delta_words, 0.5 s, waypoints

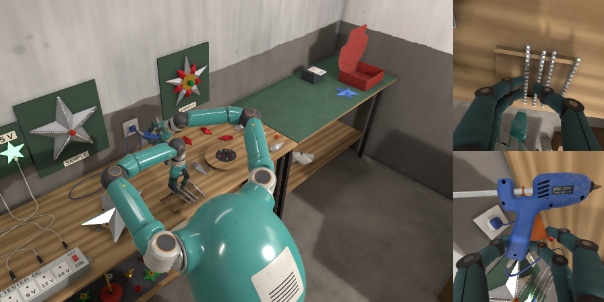R -335 1053 1409, -67 68 31, 29 62 -73, 40, tips 0 -38 145, 12 35 147, -12 4 147. L -184 1155 1184, -1 100 0, 65 1 76, 13, tips 0 15 145, 12 -14 147, -12 -14 146. Base. Camera 1223, 1 62 78, 100 -2 0

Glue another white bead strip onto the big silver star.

R up 1 tipaway 0 close 15t500517497i500491498m500479489 L left 4 down 37 near 2 tipnear 2 cw 1 tipleft 2 open 1t500500500i500500500m500500500 B500500500
